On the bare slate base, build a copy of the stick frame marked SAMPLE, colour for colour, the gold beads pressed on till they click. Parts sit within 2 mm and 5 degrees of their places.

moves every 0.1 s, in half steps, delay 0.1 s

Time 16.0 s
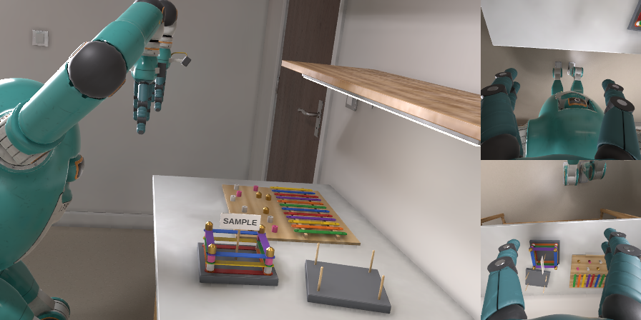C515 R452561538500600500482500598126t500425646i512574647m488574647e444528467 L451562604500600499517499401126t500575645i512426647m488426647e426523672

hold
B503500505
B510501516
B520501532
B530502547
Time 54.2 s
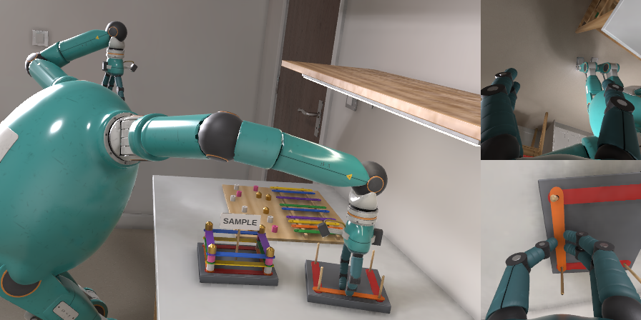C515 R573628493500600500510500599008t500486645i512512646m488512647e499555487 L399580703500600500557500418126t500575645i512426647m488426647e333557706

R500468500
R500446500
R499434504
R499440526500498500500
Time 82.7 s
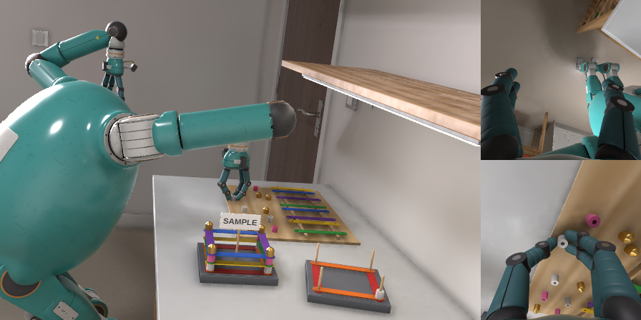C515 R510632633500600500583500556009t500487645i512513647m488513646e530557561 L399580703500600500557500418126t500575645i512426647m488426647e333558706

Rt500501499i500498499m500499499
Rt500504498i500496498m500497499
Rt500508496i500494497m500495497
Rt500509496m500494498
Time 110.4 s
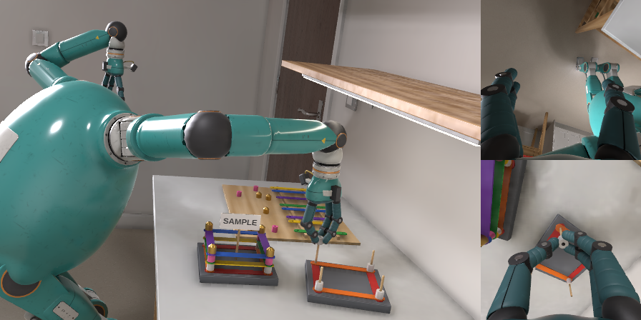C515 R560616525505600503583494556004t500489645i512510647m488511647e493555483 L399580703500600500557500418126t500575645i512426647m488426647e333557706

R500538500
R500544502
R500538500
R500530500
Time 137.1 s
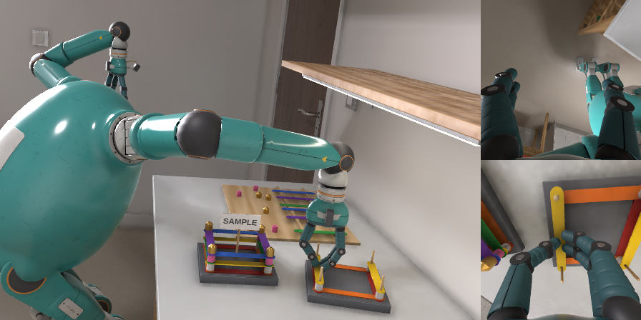C515 R560624510500600500600500491001t500491645i512509647m488509646e489555485 L401580708500600500557500418126t500575645i512426647m488426647e335558711

Rt500495501
Rt500498500
hold
R500498498
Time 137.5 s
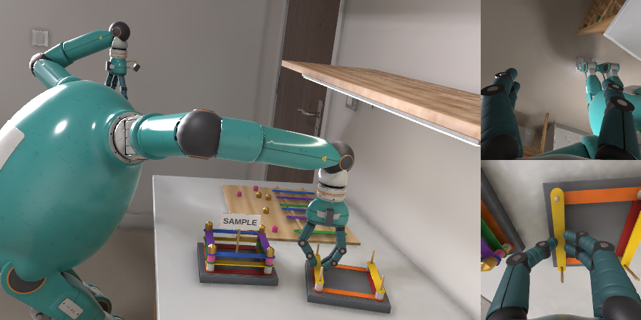C515 R560624510500600500600500491008t500487645i512512647m488512646e489555486 L401580708500600500557500418126t500575645i512426647m488426647e335558711

R500486498
R500470500
R500450502
R501438510500496500500
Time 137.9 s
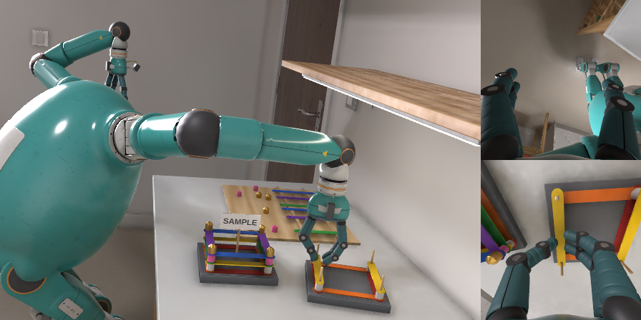C515 R560619510500600500600500491008t500487645i512512647m488512647e489555485 L401580708500600500557500418126t500575645i512426647m488426647e335558711

R503458539500484500500
R503488569500470500500
R503502583500464500500
R503502583500464500500
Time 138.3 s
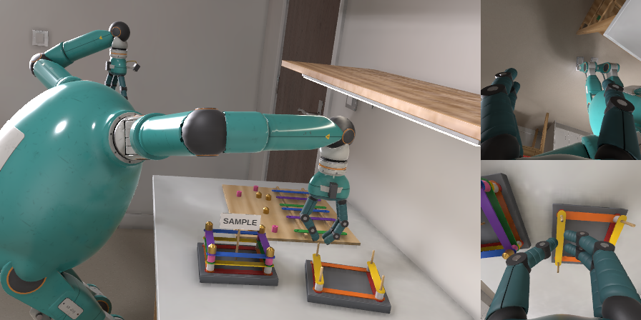C515 R560612521500600500600500507008t500487645i512512647m488512647e491554487 L401580708500600500557500418126t500575645i512426647m488426647e335558711

R503502585500464500500
R503502585500464500500
R503504583500464500500
R504508581500464500500
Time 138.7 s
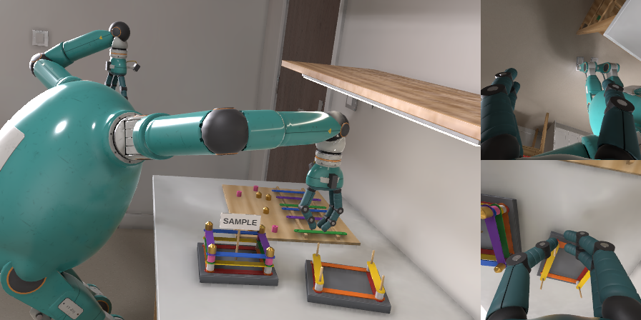C515 R561612540500600500594500534008t500487645i512512647m488512647e500554493 L401580708500600500557500418126t500575645i512426647m488426647e335558711

R504512581502464500500
R503514583502464500500
R503514585500464500500
R505512583500464500500
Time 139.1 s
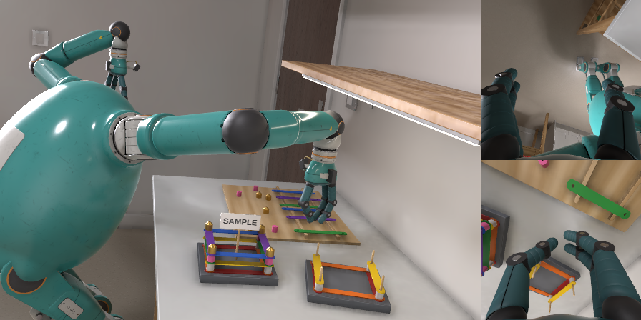C515 R562615558500600500581500558008t500487645i512512647m488512647e510554501 L401580708500600500557500418126t500575645i512426647m488426647e335558711

R505510583502464500500e542498554
R503510583502464500500
R503510583500464500500
R504514581500464500500
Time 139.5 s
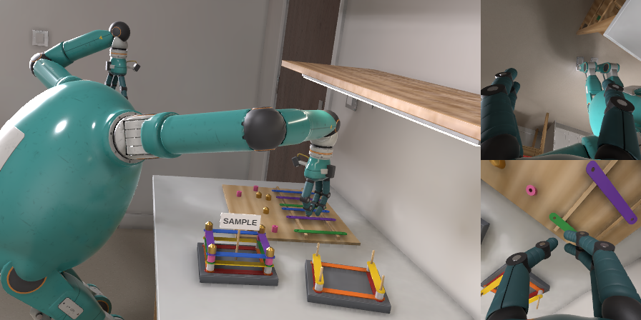C515 R563617577500600500562500578008t500487645i512512647m488512647e519555513 L401580708500600500557500418126t500575645i512426647m488426647e335557711

R503512583502464500500
R503510583500464500500
R505510583500464500500
R506512581502464498500e523502572
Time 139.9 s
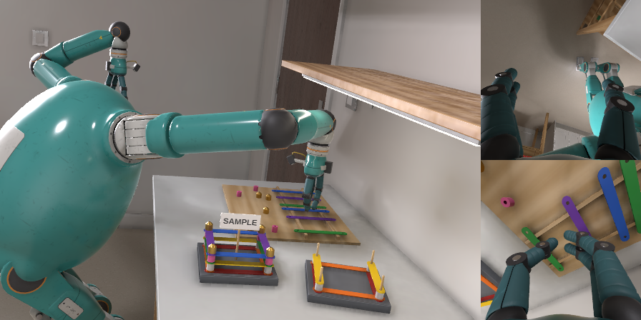C515 R564620595499600500538501593008t500487645i512512647m488512647e527557527 L401580708500600500557500418126t500575645i512426647m488426647e335558711

R503512583502464498500
R503510585500464500500
R503512583500464500500
R504512581500466498500
